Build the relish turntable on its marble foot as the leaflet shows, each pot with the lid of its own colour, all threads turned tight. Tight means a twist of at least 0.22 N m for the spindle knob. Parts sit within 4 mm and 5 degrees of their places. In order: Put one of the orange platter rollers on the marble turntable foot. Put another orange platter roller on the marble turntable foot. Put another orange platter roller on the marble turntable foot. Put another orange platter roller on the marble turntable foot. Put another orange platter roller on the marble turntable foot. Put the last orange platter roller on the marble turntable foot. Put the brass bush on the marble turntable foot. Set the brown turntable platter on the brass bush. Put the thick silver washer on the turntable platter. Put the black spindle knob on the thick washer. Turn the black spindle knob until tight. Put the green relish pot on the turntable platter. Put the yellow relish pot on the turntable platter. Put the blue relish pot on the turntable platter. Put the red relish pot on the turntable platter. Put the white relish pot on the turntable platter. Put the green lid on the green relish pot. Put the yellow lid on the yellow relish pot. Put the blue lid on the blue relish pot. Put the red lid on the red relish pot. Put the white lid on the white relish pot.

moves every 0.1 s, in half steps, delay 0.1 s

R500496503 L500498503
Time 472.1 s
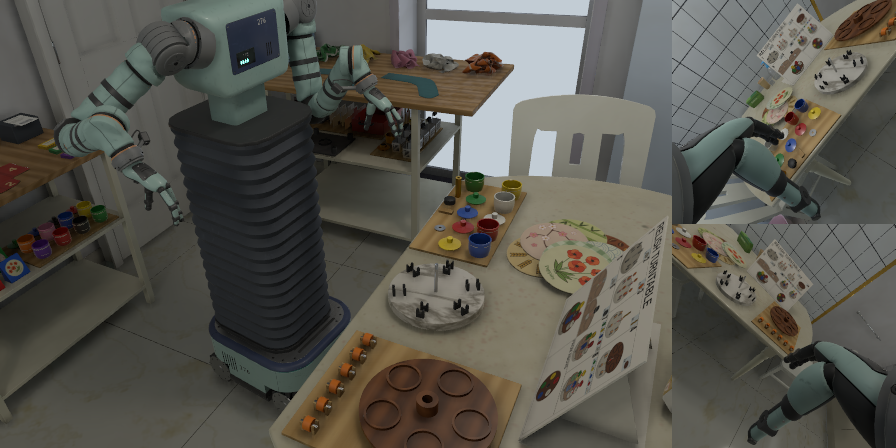C532 R400652510500600500580500440081t513490603i518589604m503590605e335632574 L522661618500600500420500559081t513510603i518411604m503411605e473665678

B502498501
B508492503
B516485505
B525477507
B532470510
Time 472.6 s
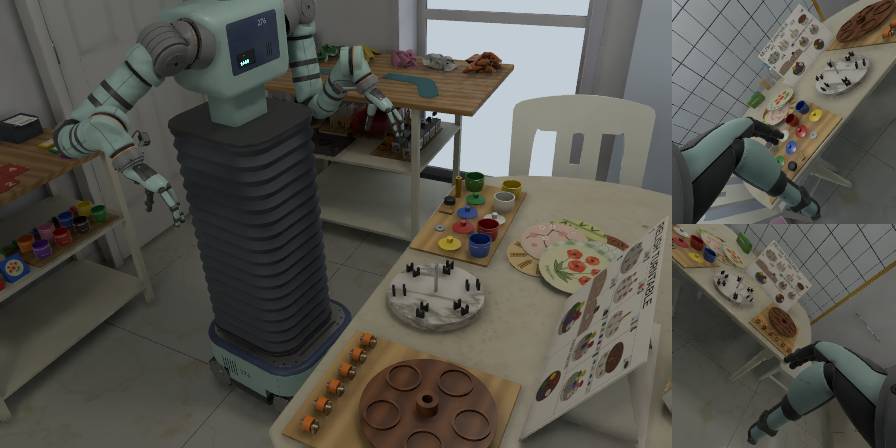C532 R401651507500600499581499441081t513490603i518589604m503590605e336632568 L523660616500600499419501559081t513510603i518411604m503411605e474665673

B538465512
B542461513
B545458514
B547457515
B547457515
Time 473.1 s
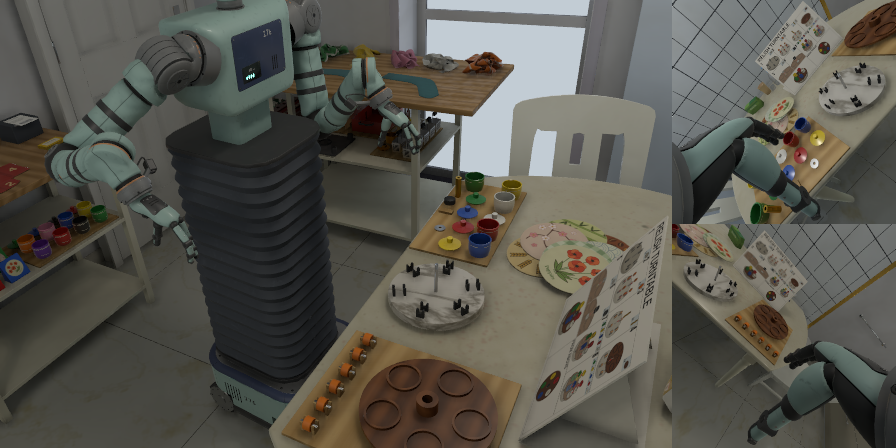C532 R416652472500600500584500445081t513490603i518589604m503590605e346632535 L531661587500600500416500555081t513510603i518411604m503411605e478665647

B546457515
B544459514
B539464512
B534468511
L498496509 B528474509
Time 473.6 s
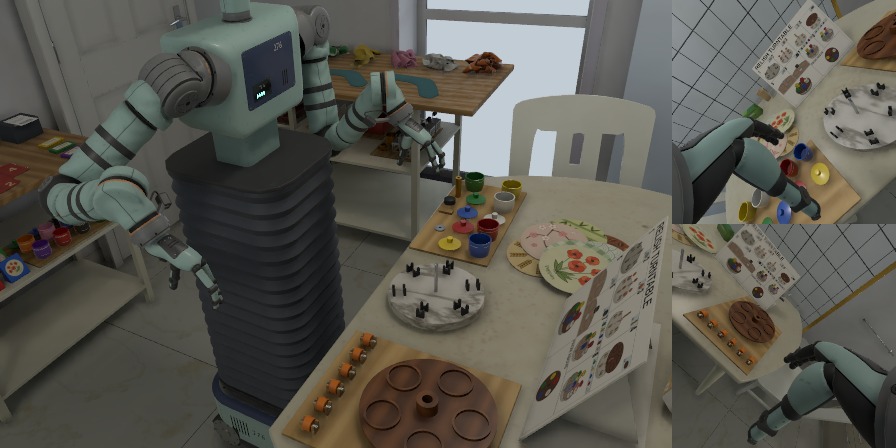C532 R432653439500600501586501450081t513490603i518589604m503590605e359632498 L541661560500600501413500550081t513510603i518411604m503410605e485665617

B520481506
B512489504
R497494508
hold
hold
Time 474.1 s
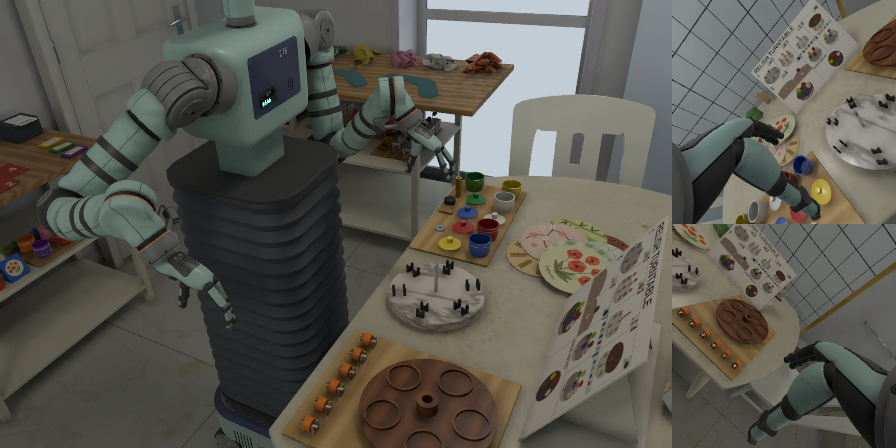C532 R438653429500600500587500451081t513490603i518589604m503590605e364632484 L545661552500600500413500548081t513510603i518411604m503410605e488665605

hold
hold
hold
hold
hold
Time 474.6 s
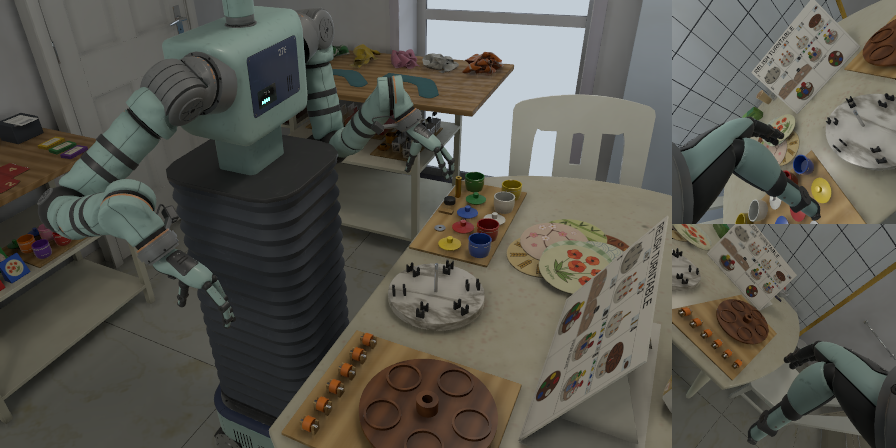C532 R437653429500600500587500451081t513490603i518589604m503590605e364632484 L544661552500600500413500548081t513510603i518411604m503410605e488665605

hold
hold
hold
R500496500e500502497 L500496500e500504490
Re498504493 Le499512482
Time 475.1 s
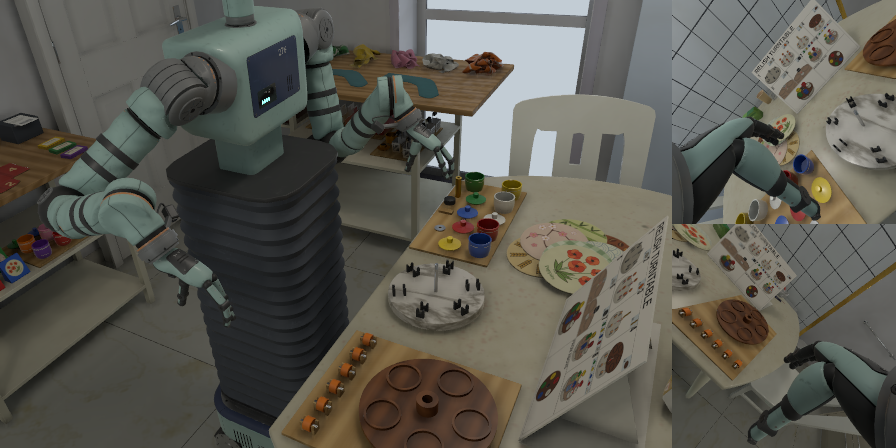C532 R437652429500600500587500451081t513490603i518589604m503590605e364632484 L544661552500600500413500548081t513510603i518411604m503410605e488665605

R502498501e496506492 L502500501e500516480
Re496506495 Le499512484
R500496503
hold
hold
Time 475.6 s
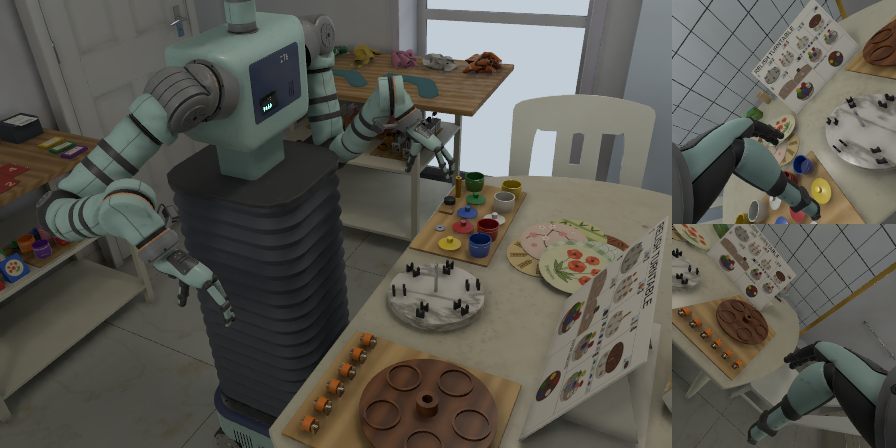C532 R437652429500600500587500451081t513490603i518589604m503590605e364633483 L545661552500600500413500548081t513510603i518411604m503410605e488668601

hold
hold
hold
L503502502500506500500
L509512502501516498500
L514522501501530498500
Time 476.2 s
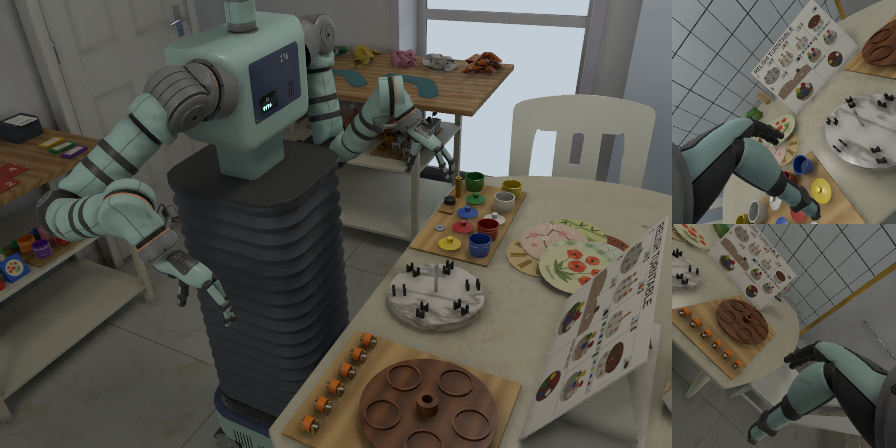C532 R437652429500600500587500451081t513490603i518589604m503590605e364633483 L545661552500600500413500550081t513510603i518411604m503410605e488668602

L522530504501542498500
L529532511500552497500e556500579
L535532523498558496500e568490600
L542526538495560496500e571478612
L549516556491556498500e570462621
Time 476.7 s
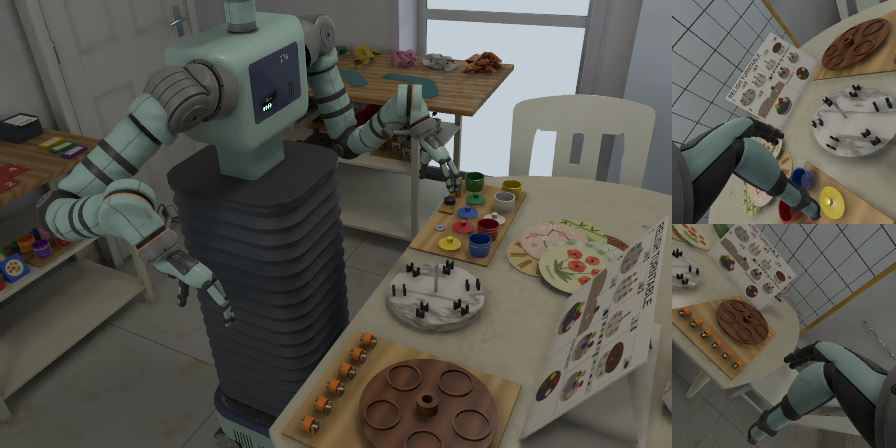C532 R437652429500600500587500451081t513490603i518589604m503590605e364633483 L551669554503600501441501581081t513510603i518411604m503410605e501668620

L555504580487548501500e563446631
L561498612489534502500e545430638
L564494646495520504500e526418641
L557488669501506506500e508406635
L548480674508498506500e493400621
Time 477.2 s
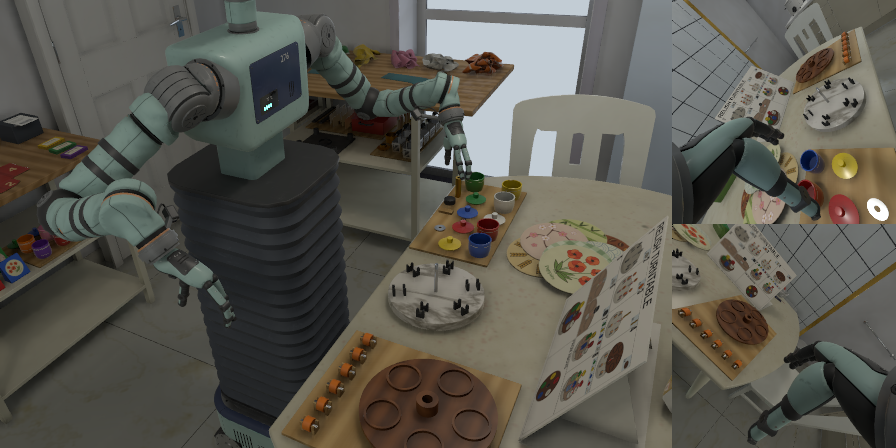C532 R437652429500600500587500451081t513490603i518589604m503590605e364633483 L567671580502600492476508597081t513510603i518411604m503410605e516651656

L537468662509496504500e488396601
L528456635508496503500e489400579
L523450604507498500500e493410557
L518454573506498499500e496426539
L512464544504498498500e498448523
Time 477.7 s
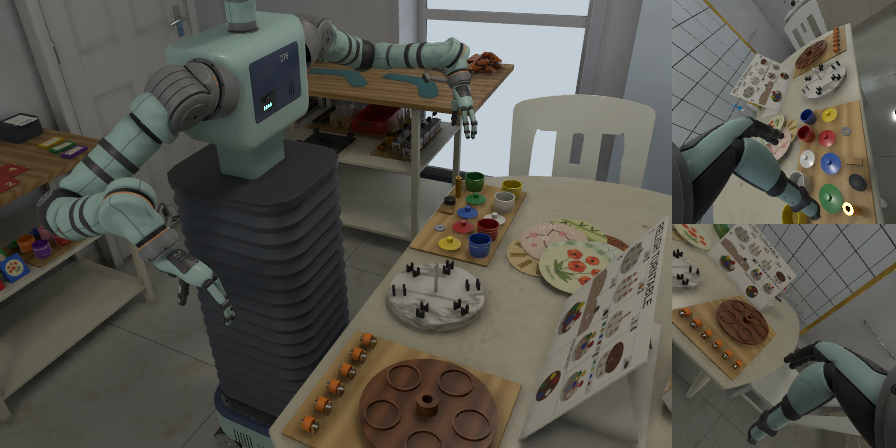C532 R437652430500600500587500451081t513490603i518589604m503590605e364633483 L577662620499600498474502597081t513510603i518411604m503410605e513625682

L506480522e500474510
L502492507
hold
L500498500
hold
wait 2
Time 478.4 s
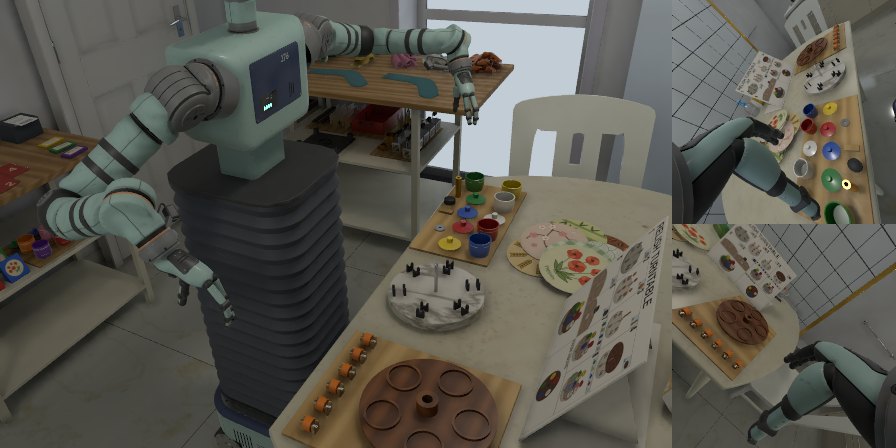C532 R437652430500600500587500451081t513490603i518589604m503590605e364633483 L579657626500600500473500596081t513510603i518411604m503410605e513617685

L498496499
hold
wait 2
R500502500e493492500 L500502500
R500512500e481480496 L500512500e503500502
R500526500e478480493 L500526500502500501500e504506505
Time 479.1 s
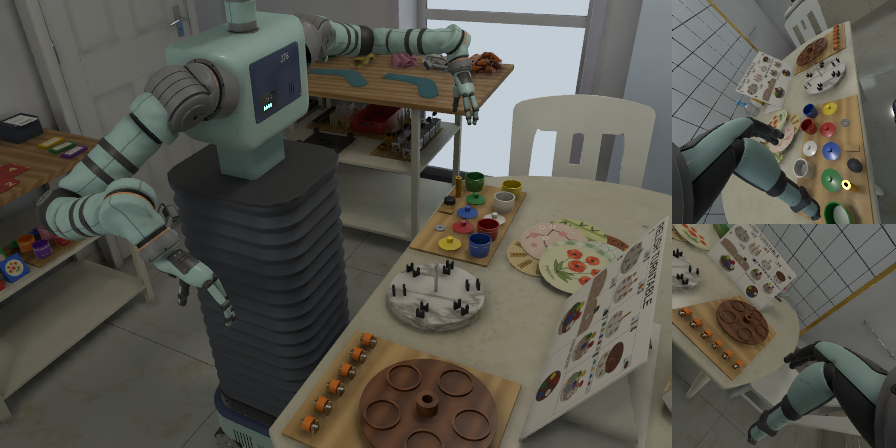C532 R437653430500600500587500451081t513490603i518589604m503590605e363632483 L579657626500600500473500596081t513510603i518411604m503410605e513618685

R500538500e479490495 L500538500e505522504
R501546498500500500500e485500497 L500546500e503532502
R501548498e491508498 L501550498e502536501
R500542500e493512500 L501542498e502534501
R499538502500500500500e496516499 L499536502e502534501
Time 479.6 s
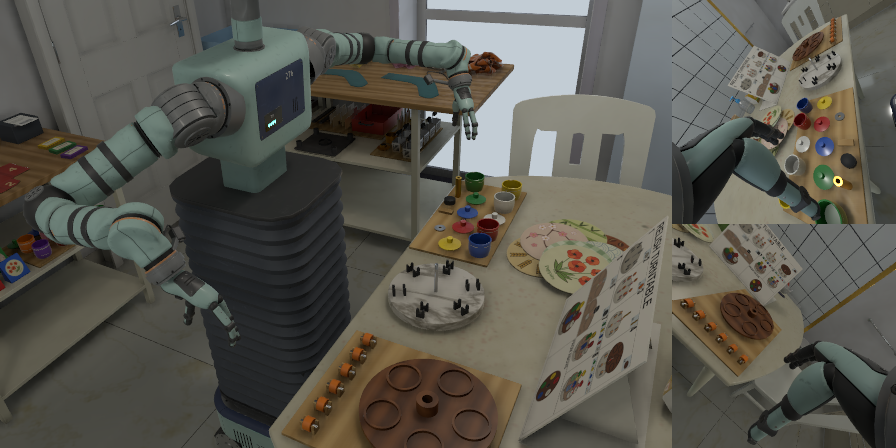C532 R437664429500600500587501451081t513490603i518589604m503590605e359631482 L579669626500600500473499596081t513510603i518411604m503410605e513624686

R500540500e498520499 L499540502e502536501
R500542500e500520500 L500544500e503538500
R498540499e499520502 L500538500e503538500
R498538499e500520503 L500536500e500538500
R499536502e502520501 L498538499e500536500
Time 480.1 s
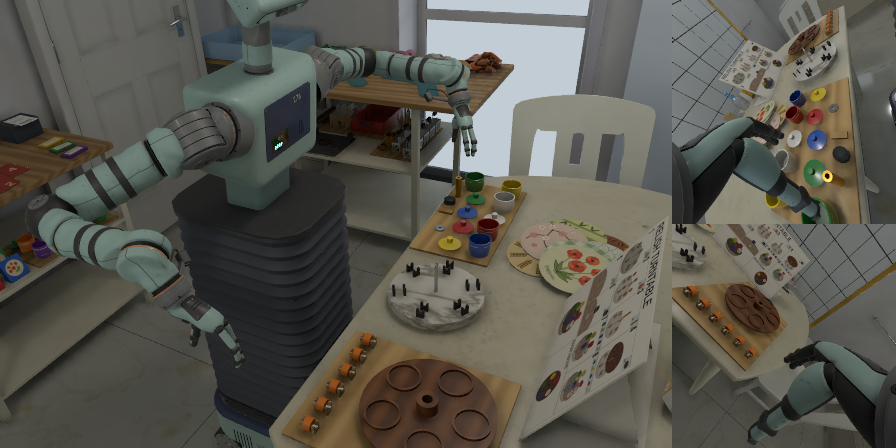C532 R437677429499600500587501451081t513490603i518589604m503590605e358636482 L579681626500600501473499596081t513510603i518411604m503410605e514634686

R499536502e500518503 L498536499e500536500
R500536500e502516501 L499534502e500538500
R498530499e502512504 L499528502e500536500
R497518500e502506504 L499518502e497530500
R499504502e499494502 L500502500498500499500e500512500
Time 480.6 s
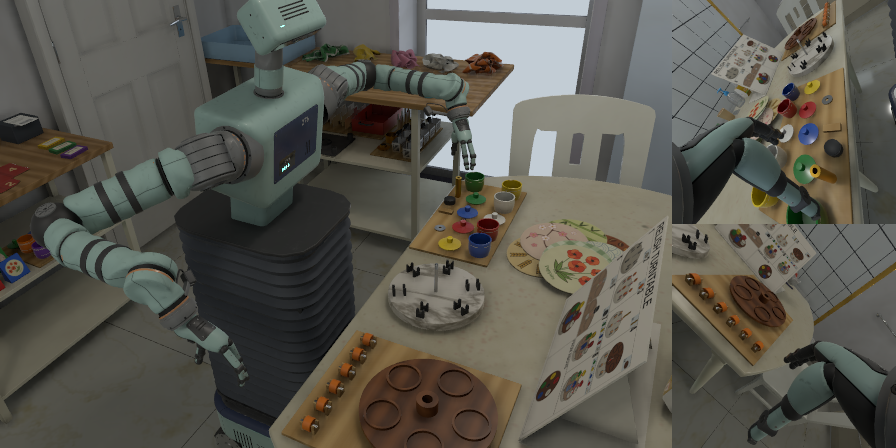C532 R437687429499600500587501451081t513490603i518589604m503590605e358641483 L579692626500600501473499596081t513510603i518411604m503410605e514645686

Re497490500 L497496500
hold
hold
hold
hold
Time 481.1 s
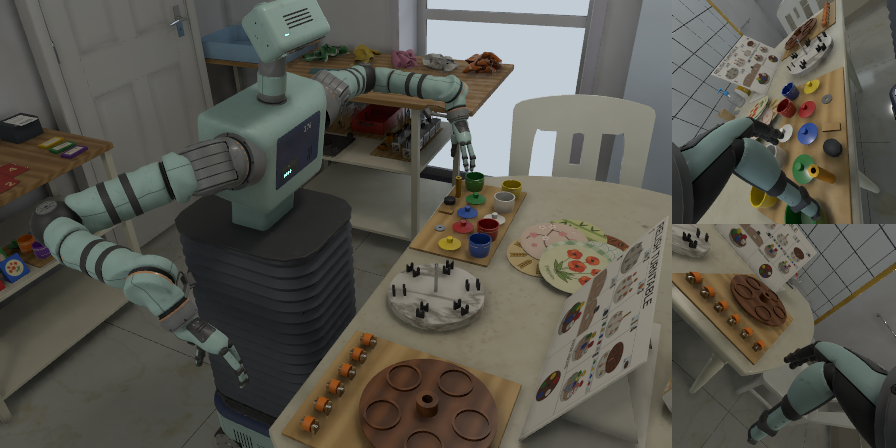C532 R437688430500600500587500451081t513490603i518589604m503590605e358640483 L579692626500600500473500596081t513510603i518411604m503410605e513646686

Ri499500500m500494500
Ri497500500m500472495
Ri496500500m501453477
Ri496500500m502457464
Rm503477467
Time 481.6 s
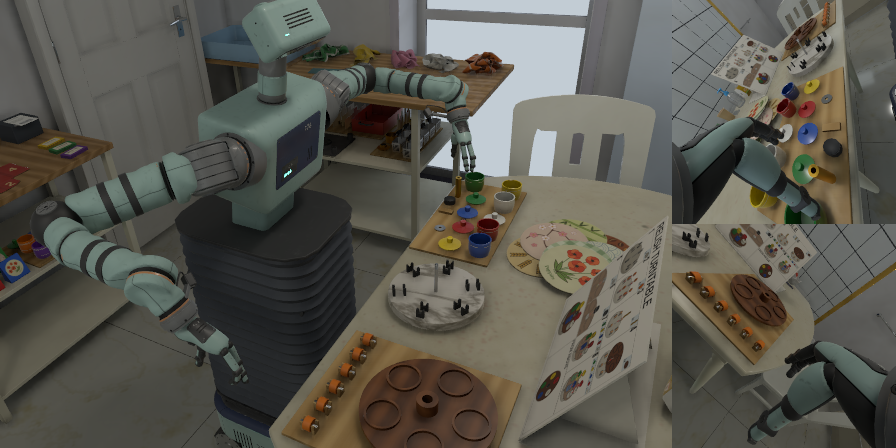C532 R437688430500600500587501451072t513490603i515589604m502560599e358640483 L579692626500600500473500596081t513510603i518411604m503410605e513646686

hold
Rm500498493
Rm500499495
hold
hold
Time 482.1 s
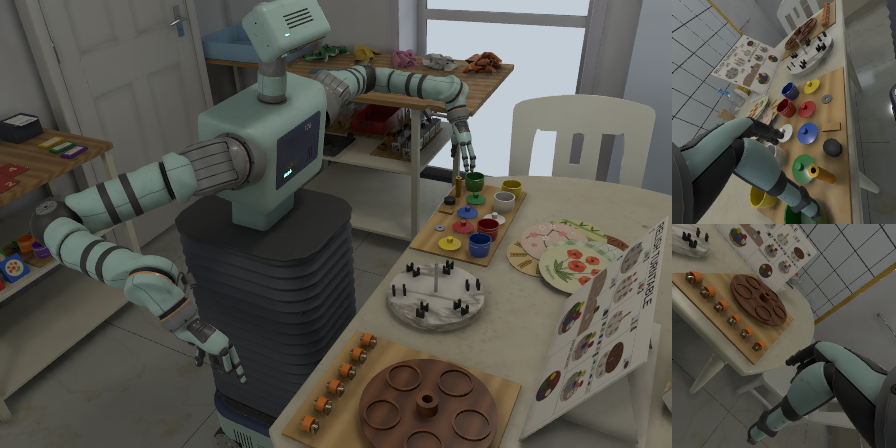C532 R437688430500600500587501451060t513489603i513588604m505536565e358640483 L579692626500600500473500596081t513510603i518411604m503410605e513646686

Li501500500m501500500
Li502500500
Lm502500500
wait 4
R508500509500492500500t500502501i500497501e505518496 L497494500500498500500t500498501i500505501m500503500
R524504518500484500500t500508501i500492501e508536493 L497492500500496500500t500492501i500511501m500508500
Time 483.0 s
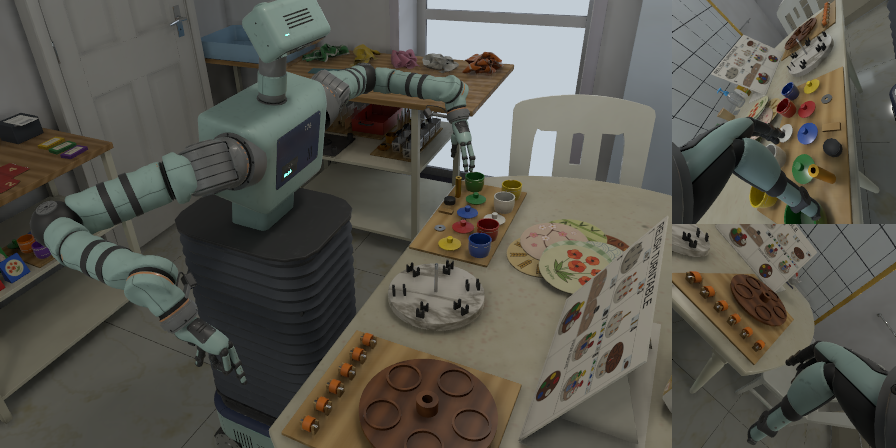C532 R437688430500600500587501451060t513489603i513588604m505536562e358640483 L579692626500600500473500596081t513510603i520411604m506411605e513646686

R537508527498476499500t500512501i500488501 L496494499500494500500t500488501i500514501m500512500
R548510536501468498500t500512501i500490500 L496498499500494500500t500489501i500512500m500512500
R554510538501464498500 L497502500500494500500t500491500i500511500m500512500
R556512539500462500500t500505499i500494499 L498506499500494500500t500495499i500511500m500512500
R555512540500462500500t500503498i500491499 L498508499500494500500t500497498i500510500m500512500
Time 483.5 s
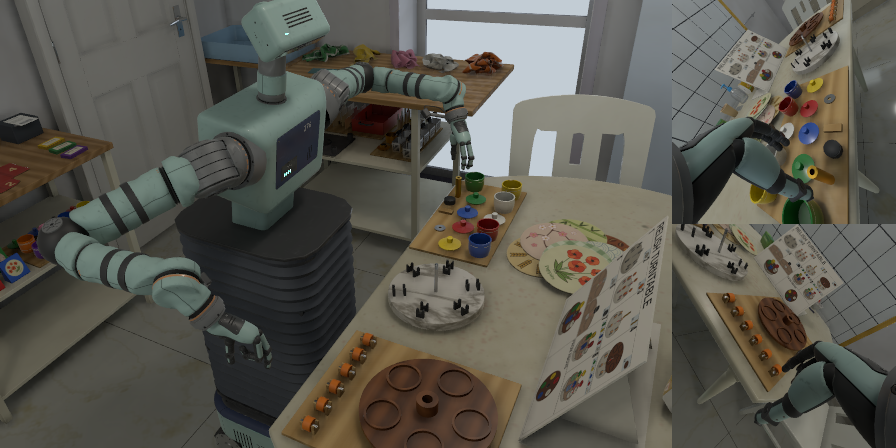C532 R450691438500600500598500478038t513504606i513573606m505536562e362645477 L578692626500600500468500595054t513496606i520431606m505428605e512646687

R555512540501464498500t500507499i500490500 L500506500500496500500t500492499i500505500m500505500
R555512540501464498500t500509500i500495500 L499506502500496500500t500489500i500503500m500505500
R555510540500462500500t500502500i500497500 L497506500500494500500t500498500i500503499
R555510540500462500500t500511499i501487498m500500498 L497506500500494500500t500490499i500507499m500508498
R555512540501464498500t500503500i500499500m500501500e551506451 L499506502500496500500t500497500i501500500m500501500
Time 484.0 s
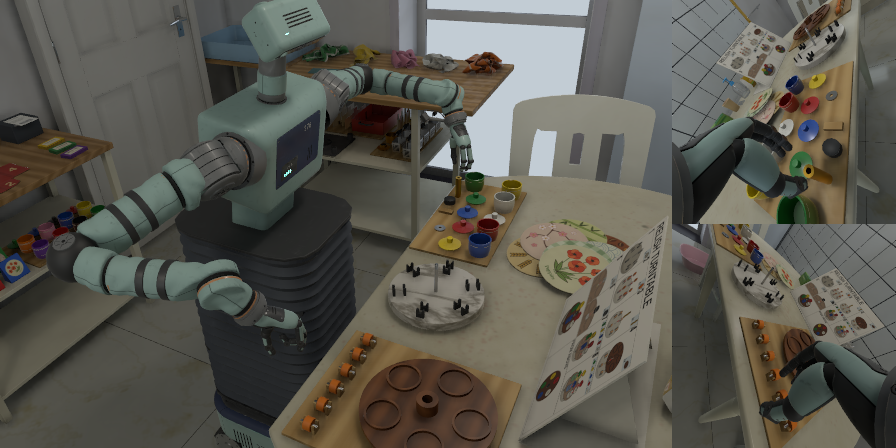C532 R466695449499600500599501514026t513511605i513563605m505536562e372646463 L578695626500600500463500593036t513488605i520440605m505438605e511647687

R555512540501464498500t500501500i500501500e554512453 Lt500492499i500502500m500503499
R555510540501464498500t499500500i499506501m500500501 Lt500499500i500497500m500497501
R555510540501464498500t500501500
R555510540501462498500t500501500 Li500497500
R556510539501462498500 Lt500501500
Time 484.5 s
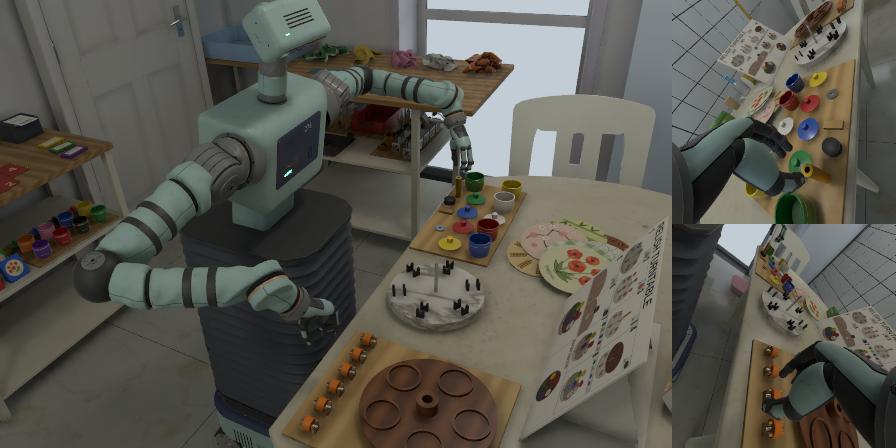C532 R482699460499600500588501547021t513516604i513563606m505537562e388647449 L578696626500600500462500592030t513482604i520439605m505439605e511647687

R555512540501464498500
R555512540501464498500
R555514540501464498500
R552520538501464498500
R545526533500466500500
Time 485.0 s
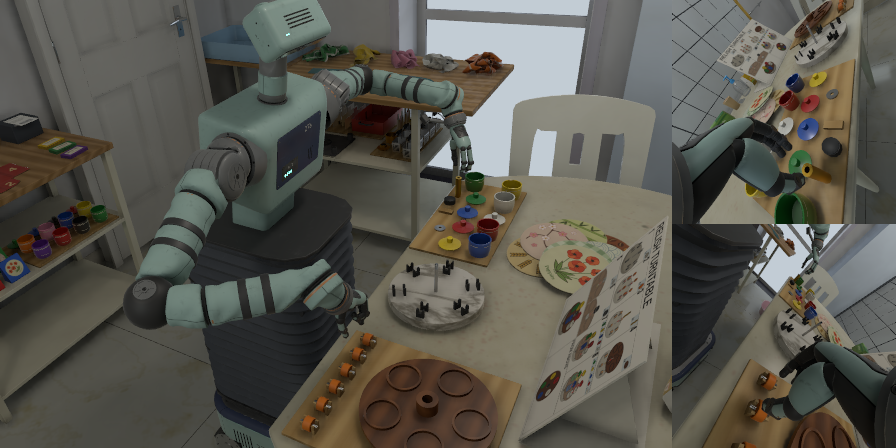C532 R497704471500600500566500575021t513516604i513563606m505536562e410657442 L578696626500600500462500592032t513482604i520438605m505438605e511647687

R529526524500472500500
R515524513501480498500
R504514505
R499502502498498499500
hold
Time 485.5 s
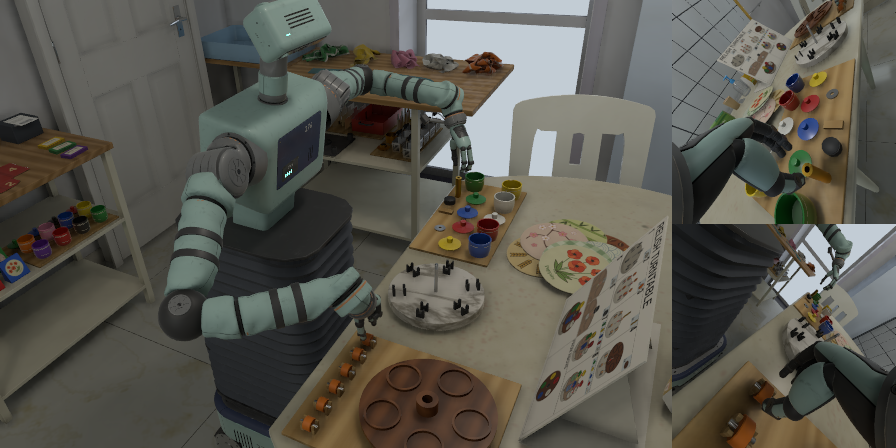C532 R504710476500600501550499586021t513516605i513563606m505536562e423666443 L578696626500600500462500592032t513482604i520438605m505438605e510647687

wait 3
R496496499
hold
hold
R498496499
hold
hold
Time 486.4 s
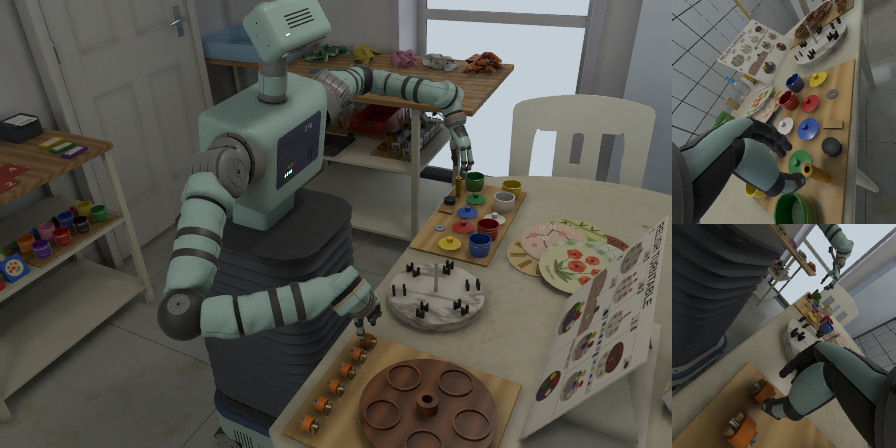C532 R503710475500600500550500586021t513516605i513563606m505536562e422665443 L578696626500600500462500592032t513482604i520438605m505438605e511647687

R497512500e498516509
R497526500
R499530502500502500500
R499528502
R499516502
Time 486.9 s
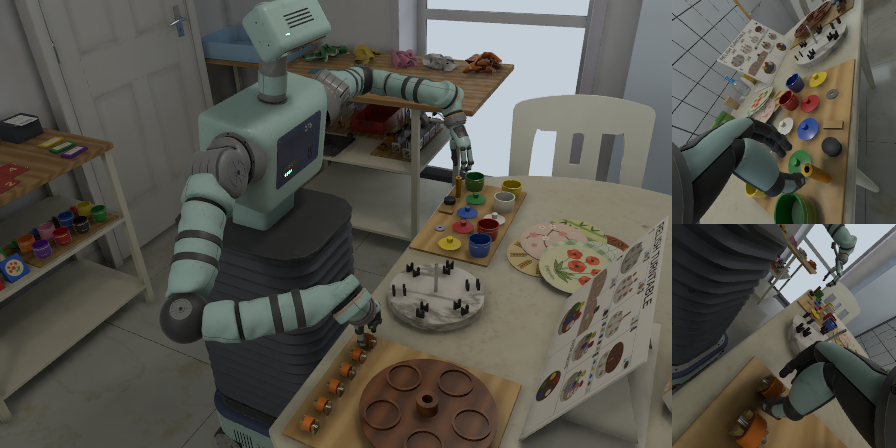C532 R503716476500600500551500586021t513516605i513563606m505536562e422669445 L578696626500600500462500592032t513482604i520438605m505438605e511647687

R498502499
hold
hold
Rt500503500i500496500
Rt500505500i500494500
Rt500505500i500494500
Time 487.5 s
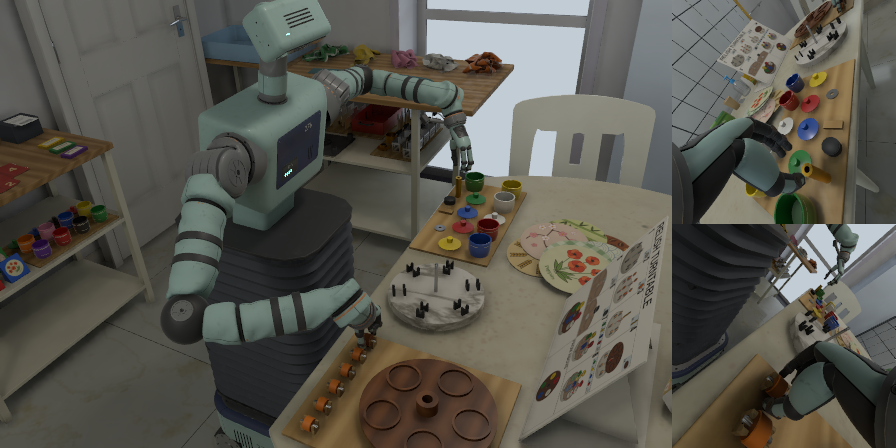C532 R503717476500600500551500586019t513517605i513561606m505536562e422670445 L578696626500600500462500592032t513482604i520438605m505438605e511647687

Rt500505500i500493500
Rt500504500i500493500
Rt500501500i500496499
Rt500506499i501493498m500500499
Rt501510497i502490496m500500497
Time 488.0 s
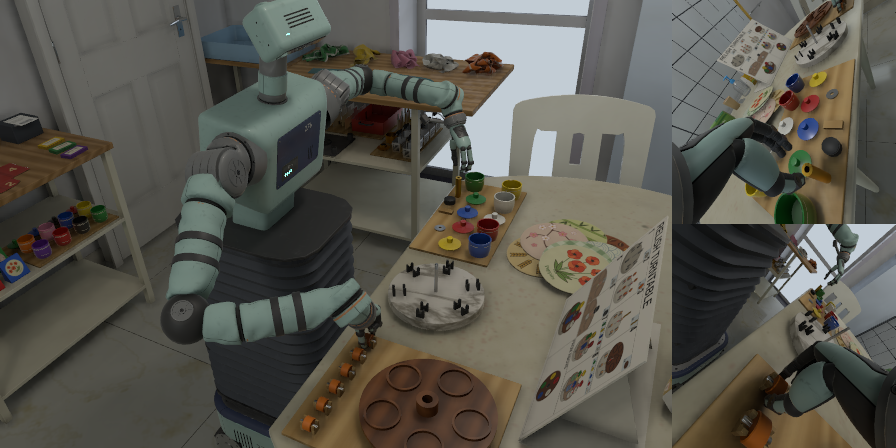C532 R503717476500600500551500586013t513520605i512556606m505536562e422670445 L578696626500600500462500592032t513482604i520438605m505438605e511647687

R497494500t501511497i502489497
R497476500m500500497
R500456500500502500500m500500497
R514444505501506498500
R533440512500510500500m500500497
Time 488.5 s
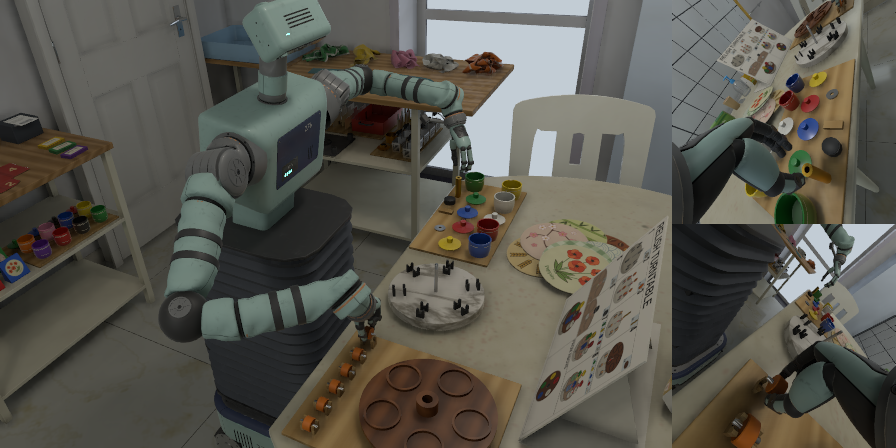C532 R504712476500600500551500586012t513522604i513555606m505537558e422667444 L578696626500600500462500592032t513482604i520438605m505438605e511647687

R562452523500516500500
R586470531500524500500
R598484535501526498500m500500498
R602490537501528498500e594526524
R602494540501528498500e596524531
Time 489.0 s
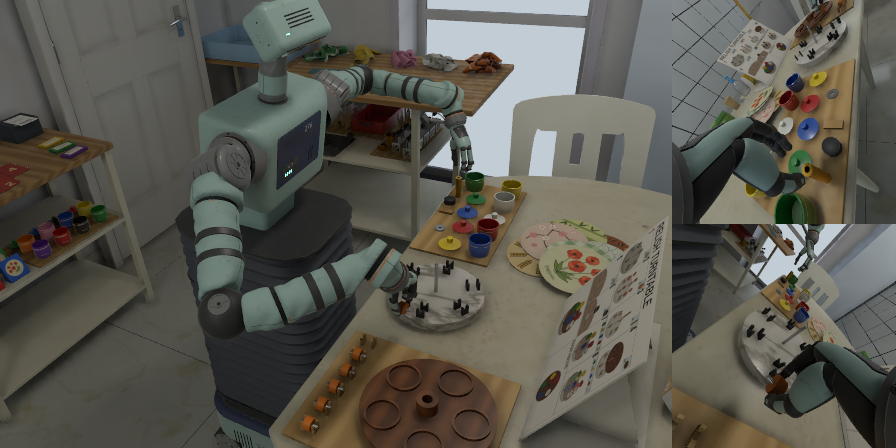C532 R525702483500600500567500574012t513522604i513555606m506537555e440667443 L579696626500600500462500592032t513482604i520438605m505438605e511647687

R600496539500526497500m500501499e594516537
R598500535498526499500e588512542
R592506533498526499500
R565518526500520497500
R535526513500514497500
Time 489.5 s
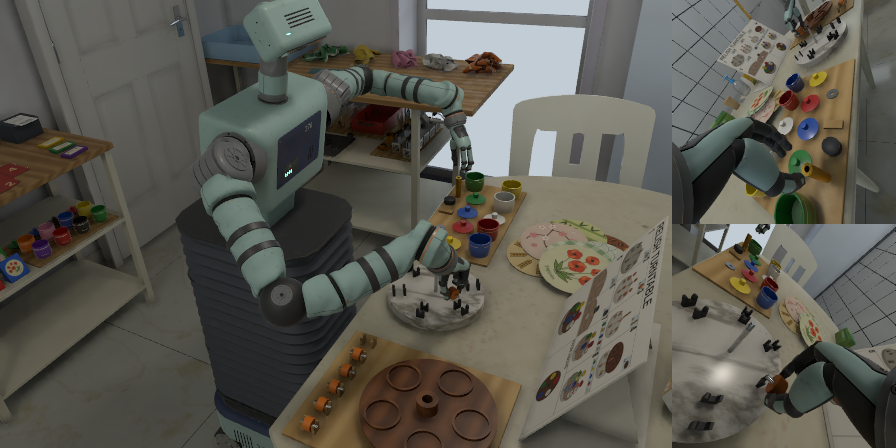C532 R552703493499600500583501555012t513522604i513555606m506538553e465670453 L579696626500600500462500592032t513482604i520438605m505438605e510647687

R512518504500508497500
hold
R497500500
hold
hold
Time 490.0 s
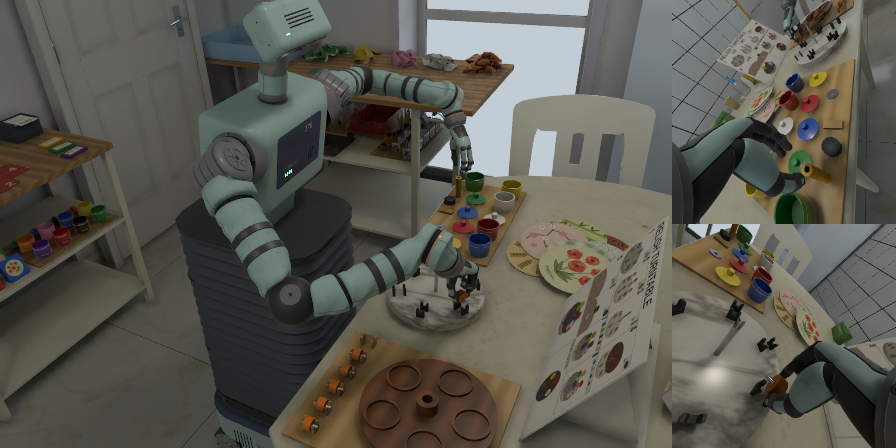C532 R556707494500600500586500551012t513522604i513555606m506538553e468673457 L578696626500600500462500592032t513482604i520438605m505438605e510647687

hold
R497500498 L497496498
R498504496
R500508497
R498512499
R498508499
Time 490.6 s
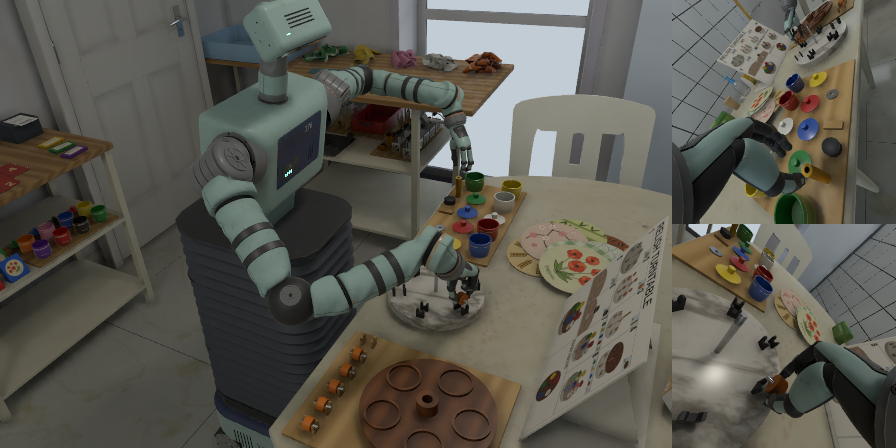C532 R556708493500600500586500551012t513522604i513555606m506538553e468673457 L578696626500600500462500592032t513482604i520438605m505438605e510647687

hold
R497496500
hold
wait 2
R497506498
R497516498
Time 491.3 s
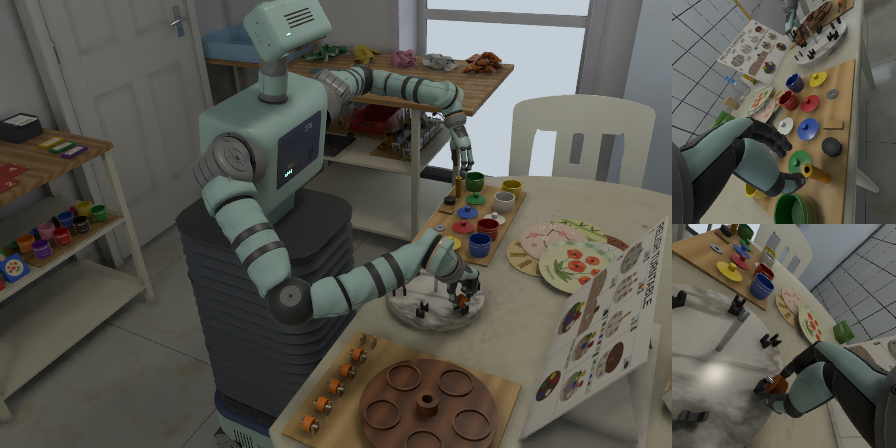C532 R556710493500600500586500551012t513522604i513555606m506538553e468674457 L578696626500600500462500592032t513482604i520438605m505438605e510647687

R497516500
R497510500
hold
hold
R498498499500498500500t501508499i501492498
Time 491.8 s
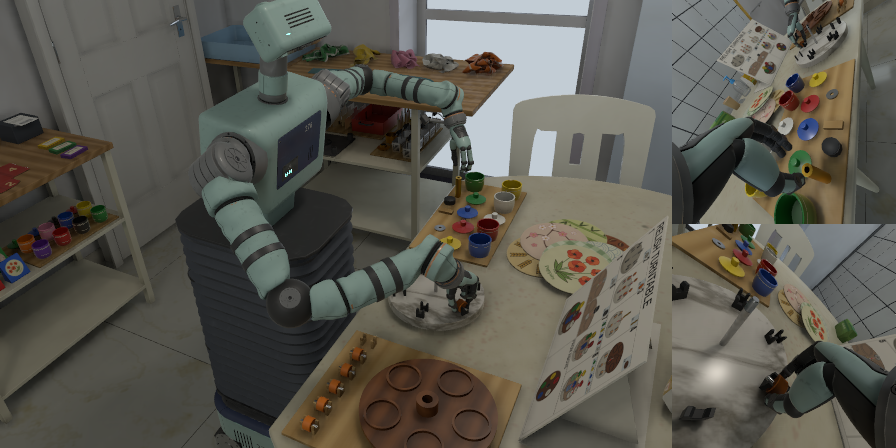C532 R556713493500600500586500551012t513522604i513555606m506538553e467675458 L578696626500600500462500592032t513482604i520438605m505438605e510647687

Rt500503499i500497499
R497498500500498500500t500499500i500501500
R497498500500496500500t500499500i500501500
R498488499t500498500i500502500
R497474498t500498500i500502500
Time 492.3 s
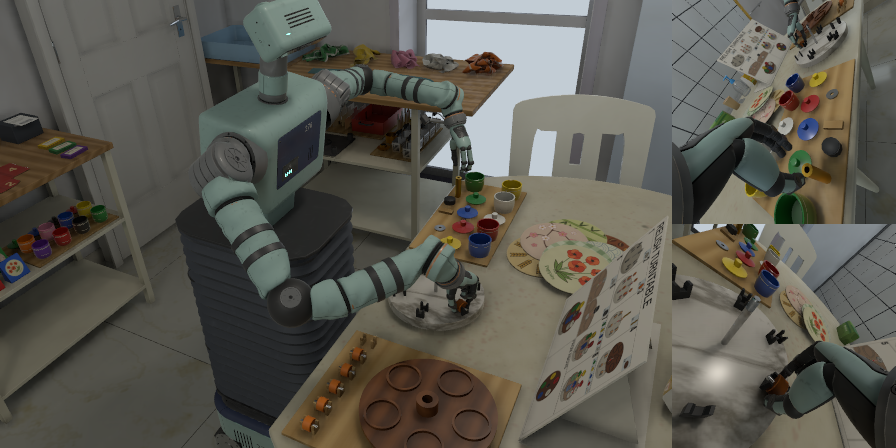C532 R556713493500600500585500553015t513520604i513556606m506538553e467675458 L578696626500600500462500592032t513482604i520438605m505438605e510647687

R494458498t500495500i500506500m500500501
R488446496500498500500t500496500m500499505
R466448485500492500500t500498500m500499506
R443462473500486500500m500499506
R426480463500482500500m500500504 L496496499501498498500
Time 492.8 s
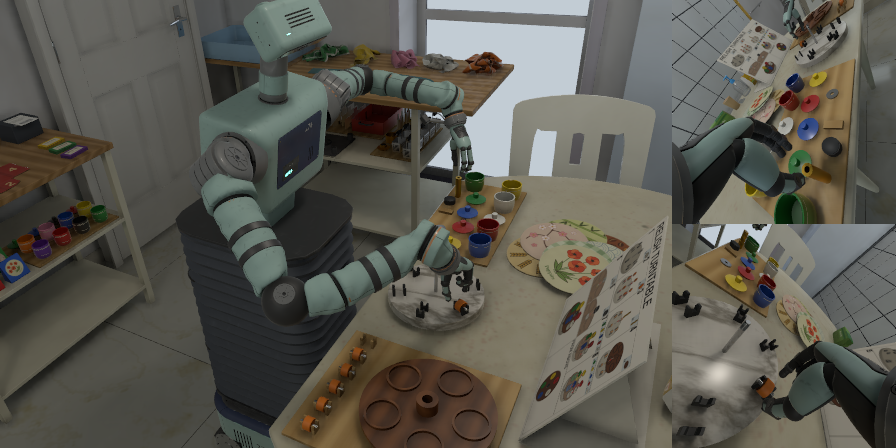C532 R551702491500600500582500557021t513516604i513563606m506536558e466670453 L579696626500600500462500592032t513482604i520438605m505438605e510647687

R413494456502480501500m500500503
R409502455502478501500e420498471 L497496500500500500500
R409508455502478501500
R409508455502478501500
R409508455500478500500
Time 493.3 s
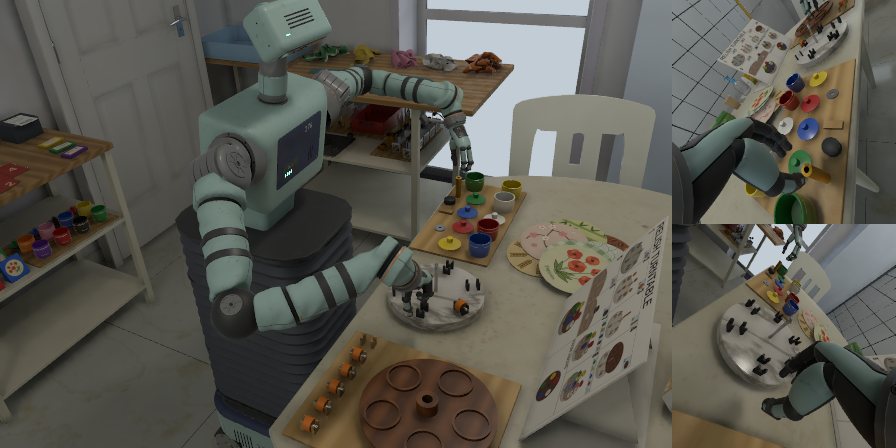C532 R527702480501600500570499572021t513516604i513563606m506536562e445668444 L578696626500600500461500592032t513482604i520438605m505438605e510647687

R409508455499480502500
R409510458500480503500
R414516459502480501500
R421522462500480500500
R444528471499484502500
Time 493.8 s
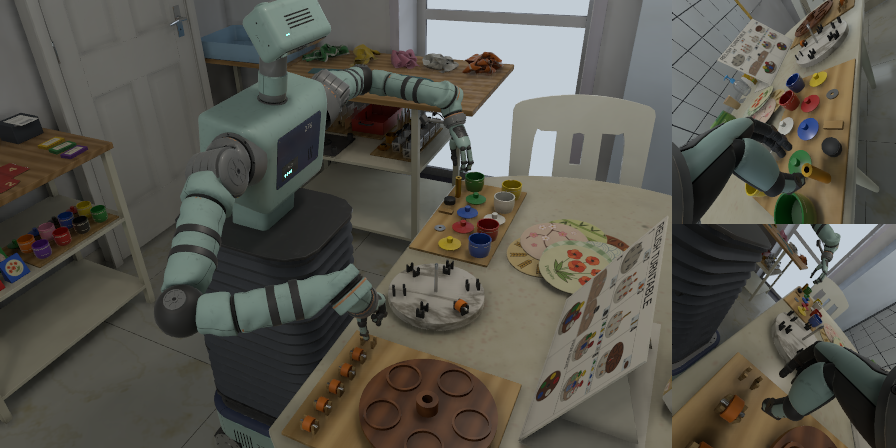C532 R504705468501600500555499584021t513516604i513563606m506536562e422662441 L578696626500600500461500592032t513482604i520438605m505438605e510647687

R469528485499490502500e483512510
R486518495 L500498500
R496504499500498500500
hold
hold
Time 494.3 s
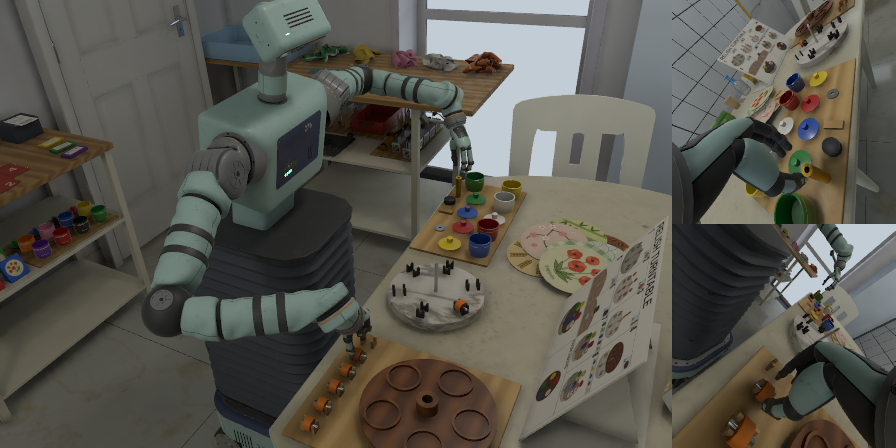C532 R498710465501600500549500587021t513516604i513563606m506536562e416663443 L578696626500600500461500592032t513482604i520438605m505438605e510647687

R497510500
R497524500
R498530499
R498526499499500502500
R499514502
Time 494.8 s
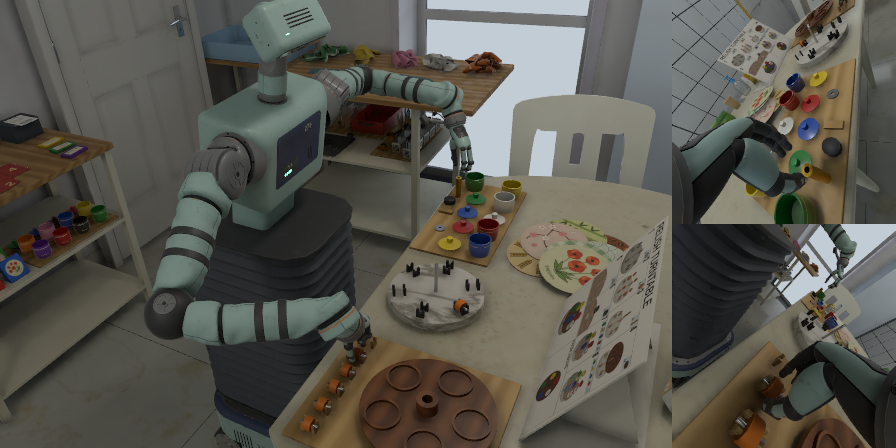C532 R498716465500600500549500587021t513516604i513563606m506536562e416666444 L578696626500600500461500592032t513482604i520438605m505438605e510647687

R499502502500500500500
hold
hold
Rt500505500i500494500
hold
Rt500505500i500494500
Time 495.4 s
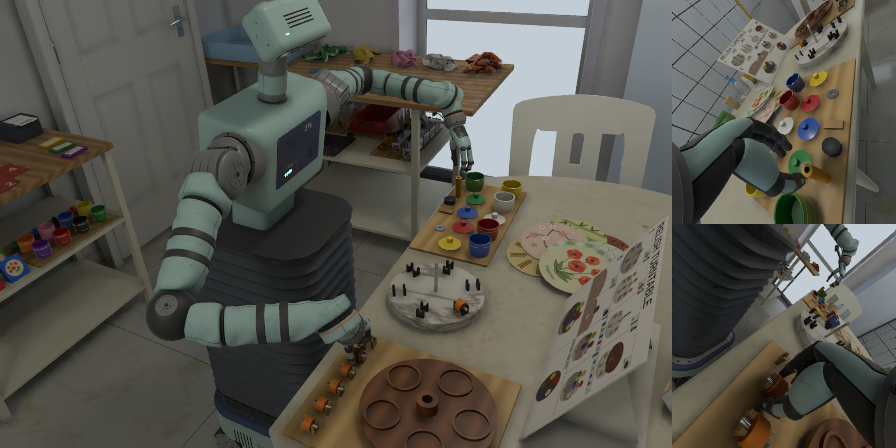C532 R498717465500600500549500587018t513518604i513560606m506536562e417667445 L578696626500600500461500592032t513482604i520438605m505438605e510647687

Rt500504500i500493500
Rt499501500i500494500
Rt500502500i501496499
Rt500507499i501493498m500500499
Rt501512497i502490496m500500497
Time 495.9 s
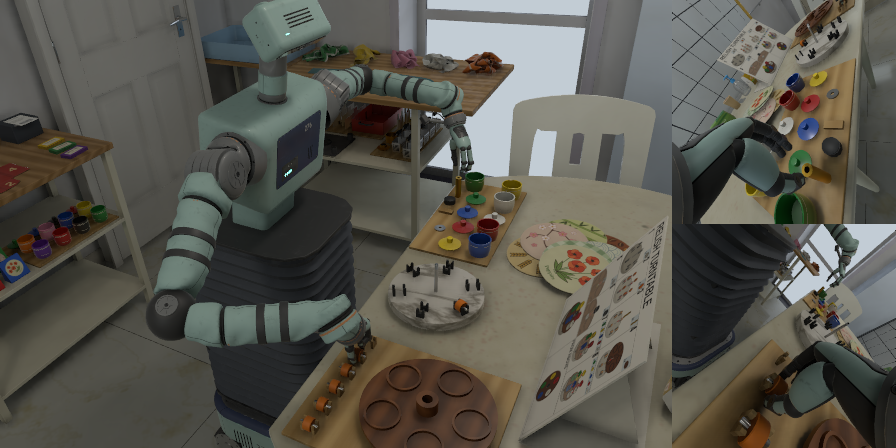C532 R498717465500600500549500587013t513520605i513555606m506536562e417667445 L578696626500600500461500592032t513482604i520438605m505438605e510647687

R498488499
R497468500t501513497i501488497m500500497
R500450503m500500497
R505436506500498500500
R523438517500494500500t501512497m500500497
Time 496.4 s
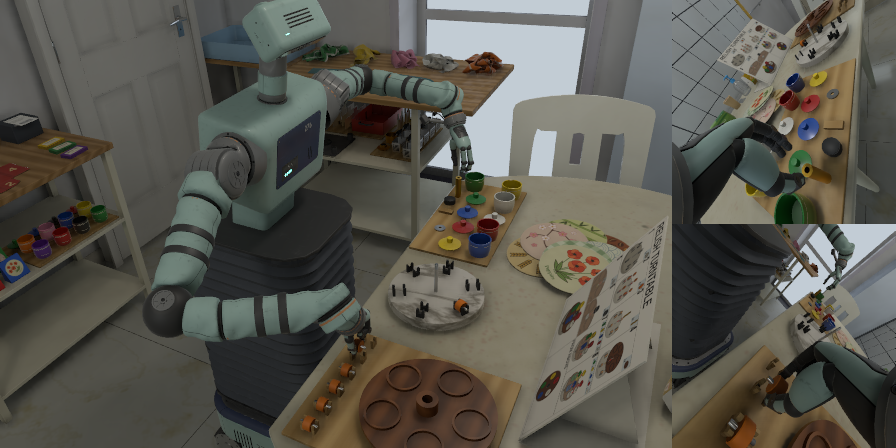C532 R498709466500600500549500587012t513521605i512555606m506536558e417663443 L578696626500600500461500592032t513482604i520438605m505438605e510647687

R550452534500488500500
R569470548502482501500
R580484556501480498500m500500498
R585494560501482498500
R582496560500482500500
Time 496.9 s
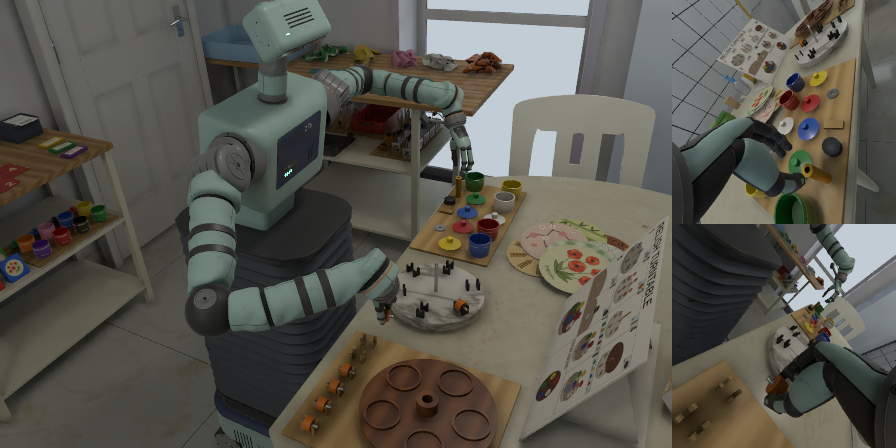C532 R515701477500600500536500593012t513521605i512555606m506537554e436662441 L579696626500600500461500592032t513482604i520438605m505438605e511647687

R582498560498482499500i502488496m500501499e608520535
R585498560500482497500
R583498559501482498500
R583498559501482498500
R583500559500482497500
